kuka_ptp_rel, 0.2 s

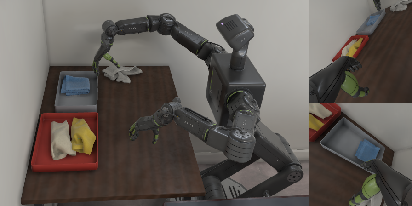R joints 114 41 -116 63 -75 80 -154, 567 -322 929, -43 5 -90, 89 -12 -43, 96, tips 15 -12 123, 21 106 124, 4 107 125, -12 107 122, -28 104 102. L joints 124 68 -118 126 86 -49 30, 426 201 905, 1 -6 -100, -85 53 -4, 64, tips 15 -7 124, 21 -86 125, 4 -86 125, -13 -87 121, -28 -89 109. Torso joints 287. Base. Camera 592 1450 1935, -13 -82 -56, -99 12 6

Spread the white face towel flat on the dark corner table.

R: PTP_REL {A1 -0.25, A2 -0.30, A3 0.03, A4 -0.56, A5 0.09, A6 0.01, A7 -0.25}
L: PTP_REL {A1 -0.17, A2 -0.21, A3 -0.03, A4 -0.34, A5 0.12, A6 0.14, A7 -0.17}
L: GRIP(64.4)
SET_base({forward -39.7, left 5.6, turn_left 0.10})
